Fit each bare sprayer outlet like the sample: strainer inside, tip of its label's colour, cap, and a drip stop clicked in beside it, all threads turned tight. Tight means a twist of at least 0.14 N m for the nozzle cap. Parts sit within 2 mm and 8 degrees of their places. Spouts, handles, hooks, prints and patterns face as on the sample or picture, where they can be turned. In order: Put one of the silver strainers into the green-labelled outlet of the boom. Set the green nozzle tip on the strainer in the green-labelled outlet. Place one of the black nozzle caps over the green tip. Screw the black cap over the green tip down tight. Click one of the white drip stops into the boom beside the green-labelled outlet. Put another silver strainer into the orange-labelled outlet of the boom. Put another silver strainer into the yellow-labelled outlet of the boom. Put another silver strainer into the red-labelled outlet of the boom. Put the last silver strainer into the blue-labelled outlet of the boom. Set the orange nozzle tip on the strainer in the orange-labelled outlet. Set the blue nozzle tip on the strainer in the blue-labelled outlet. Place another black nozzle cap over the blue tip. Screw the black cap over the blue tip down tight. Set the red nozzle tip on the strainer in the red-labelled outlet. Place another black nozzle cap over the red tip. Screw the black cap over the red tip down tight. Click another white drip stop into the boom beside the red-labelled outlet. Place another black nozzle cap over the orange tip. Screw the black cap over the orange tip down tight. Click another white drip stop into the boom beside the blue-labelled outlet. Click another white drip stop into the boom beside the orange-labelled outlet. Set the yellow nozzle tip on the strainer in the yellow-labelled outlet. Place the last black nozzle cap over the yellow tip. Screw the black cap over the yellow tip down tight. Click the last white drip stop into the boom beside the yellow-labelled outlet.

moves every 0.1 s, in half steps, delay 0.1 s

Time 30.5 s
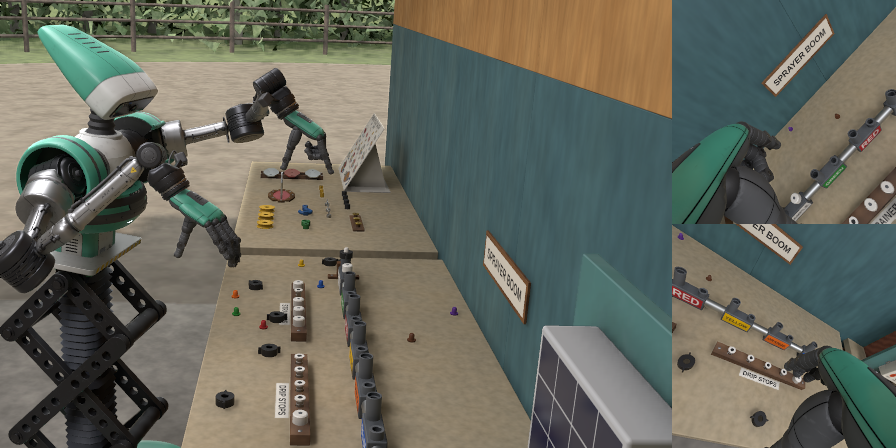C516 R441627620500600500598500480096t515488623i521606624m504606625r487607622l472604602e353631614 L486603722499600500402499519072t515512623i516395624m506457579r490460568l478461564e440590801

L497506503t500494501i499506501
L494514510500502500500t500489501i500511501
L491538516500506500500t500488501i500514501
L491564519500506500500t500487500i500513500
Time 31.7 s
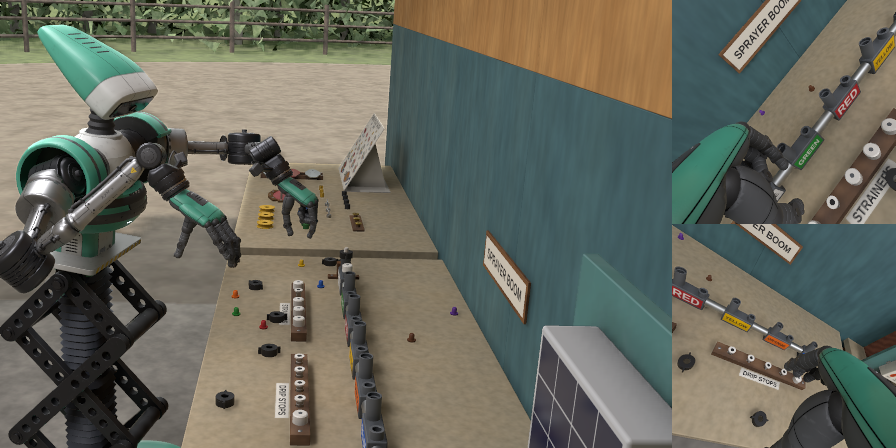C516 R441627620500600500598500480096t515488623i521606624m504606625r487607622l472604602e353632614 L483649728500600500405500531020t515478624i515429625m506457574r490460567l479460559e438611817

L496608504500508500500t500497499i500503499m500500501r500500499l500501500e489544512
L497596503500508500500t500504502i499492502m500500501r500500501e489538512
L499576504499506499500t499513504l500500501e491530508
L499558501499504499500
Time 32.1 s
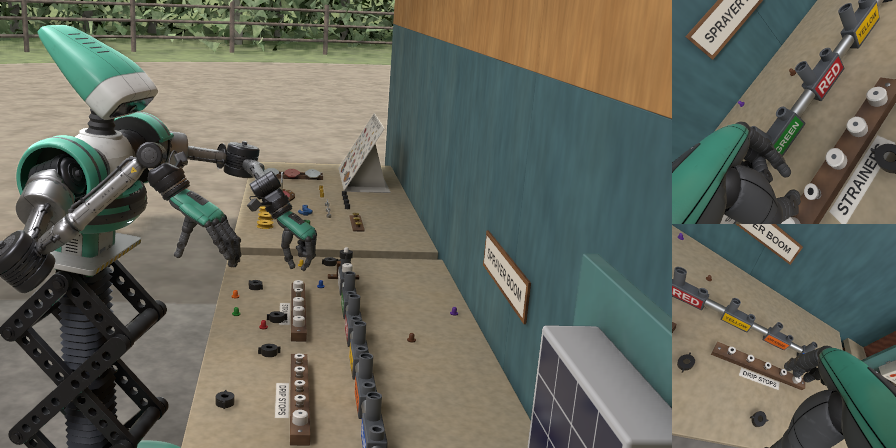C516 R441627620500600500598500480096t515488623i521606624m504606625r487607622l472604602e353631613 L482671728500600500407499537012t515472624i516435625m506457574r490460566l478461559e436621820

L499534501500504500500
L499514501500502500500
hold
hold
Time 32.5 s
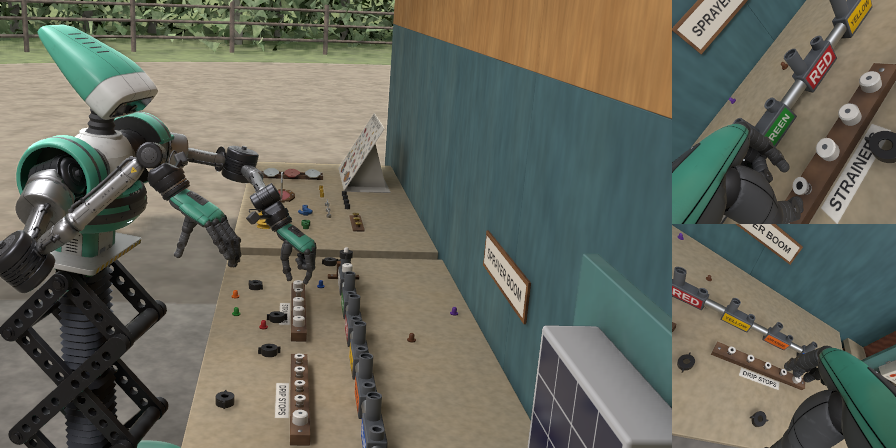C516 R441627620500600500598500480096t515488623i521606624m504606625r487607622l472604602e353631613 L482677729500600500408500538018t515476624i516431626m506457575r490460566l478461559e434624821

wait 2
L501512499
L504524498
L504532498
L503532500t500496500i500503500
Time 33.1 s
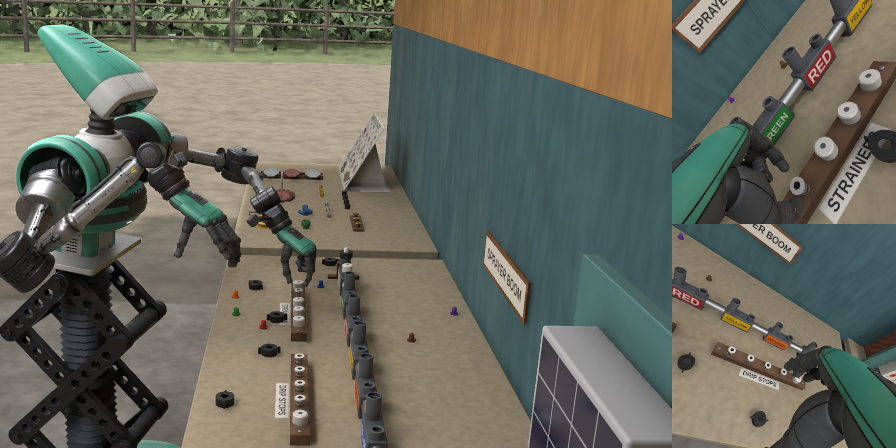C516 R441627620500600500598500480096t515488623i521606624m504606625r487607622l472604602e353631613 L482679729500600500408500538018t515476624i516431626m506457575r490460566l478461559e434625820

L500528500t500494500i500505500
L500520500t500494500i500505500
Lt500495500i500506500
Lt500496500i500506500
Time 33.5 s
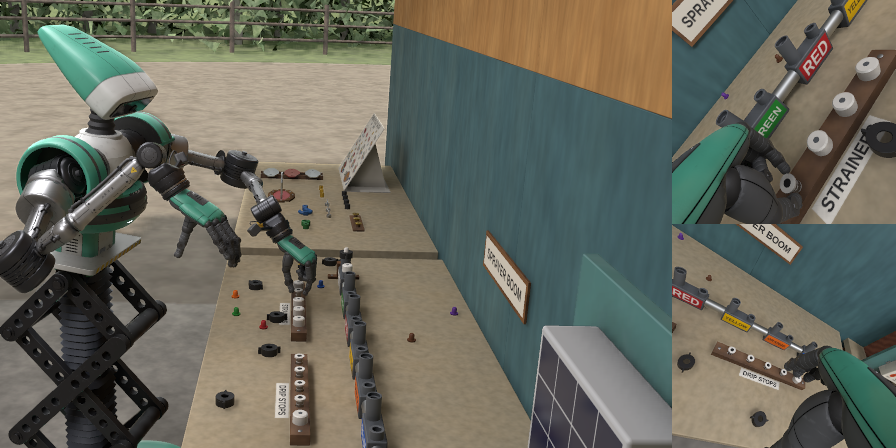C516 R441627620500600500598500480096t515488623i521606624m504606625r487607622l472604602e353631613 L483685728500600500408500538011t515472624i516435626m506457574r490460566l478461559e434628820

L500500500t500496500i500506500
Lt500495500i501506500
Lt500495500i501506500
Lt500497499i501505499m500500499r500500499
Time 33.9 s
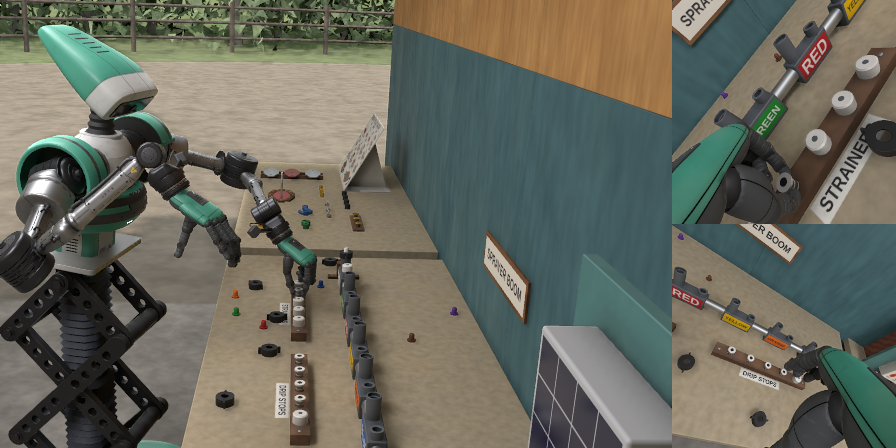C516 R441627620500600500598500480096t515488623i521606624m504606625r487607622l472604602e353631613 L483685728500600500408500538004t515468625i516440626m506457574r490460566l478461559e434628820

Lt501493497i501509496m500500497r500500497l501500498
Lt501491497i501510496
Lt501489497i501510497m500500497r500500497l501499497
Lm500500497r500500497
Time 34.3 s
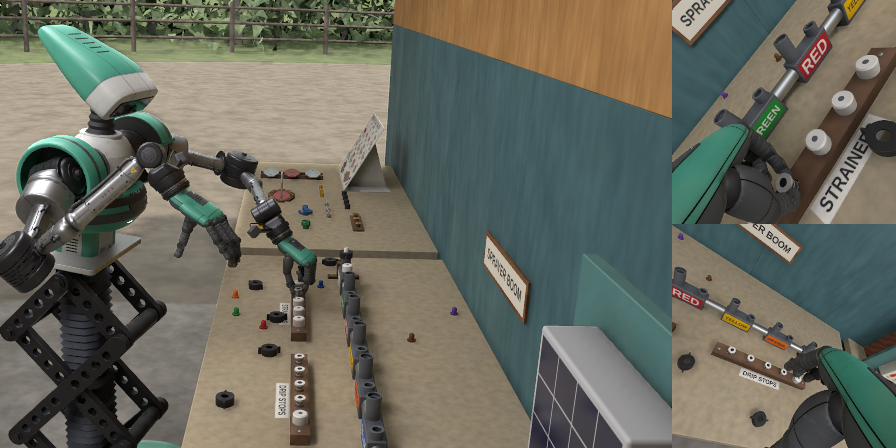C516 R441627620500600500598500480096t515488623i521606624m504606625r487607622l472604602e353631613 L483686728500600500408500538003t515467624i516442625m506457572r490460564l479461558e434628820

L500496500m500500497r500500497l501500498
L500484500m500500497r500500497l500500498
L500466500
L507442501m500500497r500499497l500500498e507470501
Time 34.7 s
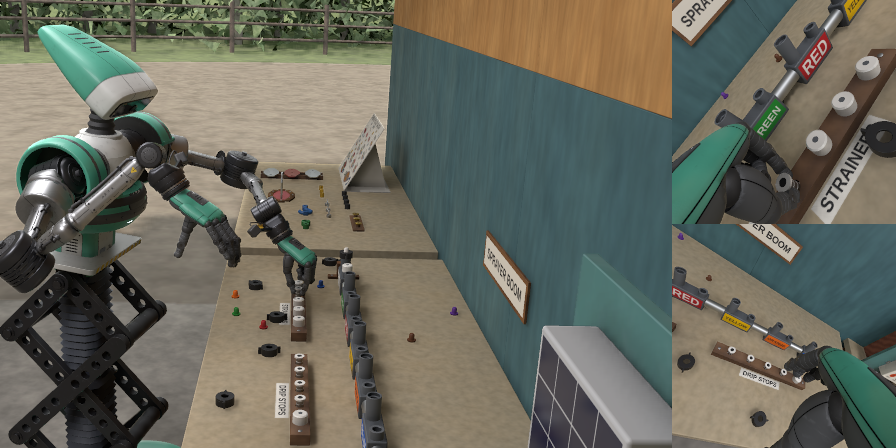C516 R441627620500600500598500480096t515488623i521606624m504606625r487607622l472604602e353631613 L483684728500600500408500538002t515467624i516442626m506456569r490460561l479460555e434628820

L520422502501498499500
L544412499m500500497r500499497l500499498
L565418499501498499500
L588432500500496497500m500500497r500499498l500499498
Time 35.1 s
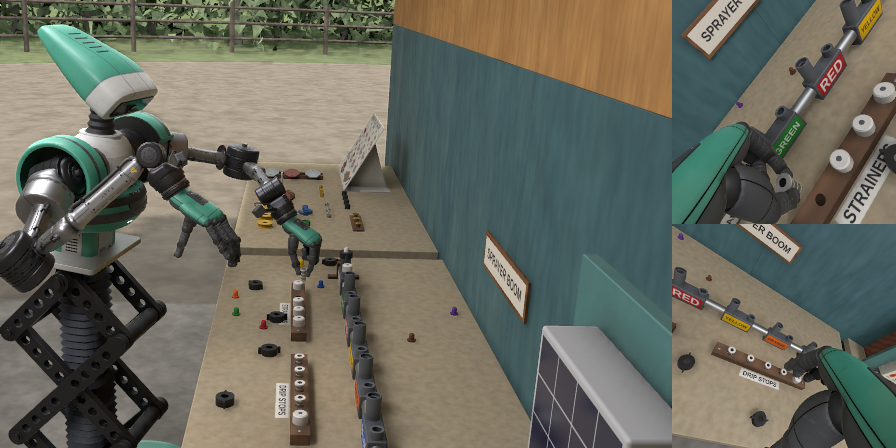C516 R441627620500600500598500480096t515488623i521606624m504606625r487607622l472604602e353631614 L487670728501600500407501538003t515467624i516442626m506456566r490459558l478460553e436621819

L596452500500496497500
L594472500500496497500e516482458
L582486501500496497500m500499499r499498499l500499499
L561498501
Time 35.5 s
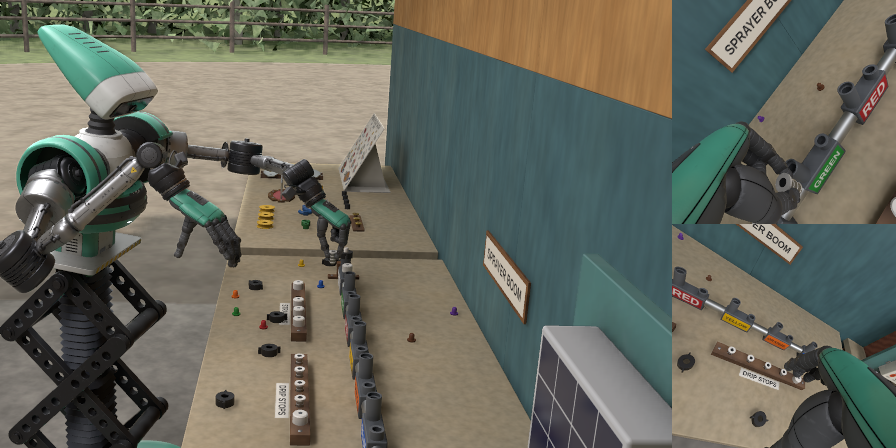C516 R441627620500600500598500480096t515488623i521606624m504606625r487607622l472604602e353631614 L506659728502600500406502535003t515467624i516442626m506456563r490459556l478459551e439616811

L538504499500498497500
L518504500
hold
L501500501500500497500
